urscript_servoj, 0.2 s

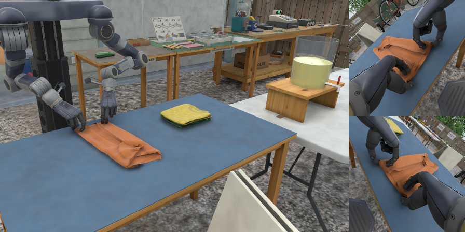R joints 10 -33 -16 127 17 -61 -30, 293 -69 20, 2 15 -99, 86 50 9, 26, tips 15 26 124, 24 68 126, 6 68 126, -10 40 66, -21 39 60. L joints 87 47 -143 127 4 -51 45, 290 71 17, -1 -13 -99, -87 50 -5, 27, tips 15 -26 124, 24 -68 125, 6 -67 125, -10 -40 66, -22 -40 59. Torso joints 566. Base. Camera 1480 -600 639, -66 63 -41, 68 73 3
servoj([0.1659, -0.5769, -0.2861, 2.2214, 0.3052, -1.0614, -0.5252]) # right
rq_move(185) # right
set_thumb([0.015, 0.026, 0.124]) # right
set_index([0.024, 0.068, 0.126]) # right
set_middle([0.006, 0.068, 0.126]) # right
set_ring([-0.010, 0.040, 0.066]) # right
set_little([-0.021, 0.039, 0.060]) # right
servoj([1.5199, 0.8246, -2.5019, 2.2202, 0.0760, -0.8930, 0.7838]) # left
rq_move(184) # left
set_thumb([0.015, -0.026, 0.124]) # left
set_index([0.024, -0.068, 0.125]) # left
set_middle([0.006, -0.067, 0.125]) # left
set_ring([-0.010, -0.040, 0.066]) # left
set_little([-0.022, -0.040, 0.059]) # left
set_torso([0.566])
set_base([0.000, 0.000, 0.0000])

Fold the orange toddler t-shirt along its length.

servoj([0.1646, -0.5792, -0.2807, 2.2103, 0.3124, -1.0490, -0.5347]) # right
rq_move(184) # right
set_thumb([0.015, 0.027, 0.124]) # right
set_index([0.024, 0.067, 0.126]) # right
servoj([1.5257, 0.8201, -2.5108, 2.2083, 0.0695, -0.8834, 0.7831]) # left
rq_move(183) # left
set_thumb([0.015, -0.025, 0.124]) # left
set_middle([0.006, -0.068, 0.125]) # left
